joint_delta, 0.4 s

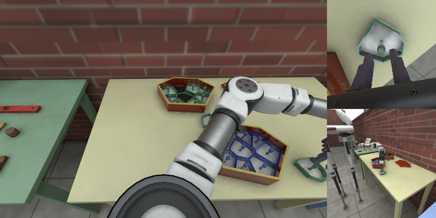R joints 30 93 91 82 87 90 -78, 433 -556 70, 0 1 -100, -56 -83 0, 28. Torso joints 616. Base. Head 0 50. Camera 247 0 584, 65 0 -76, 0 -100 0

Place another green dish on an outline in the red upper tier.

R502488511495511488503500 B500500500
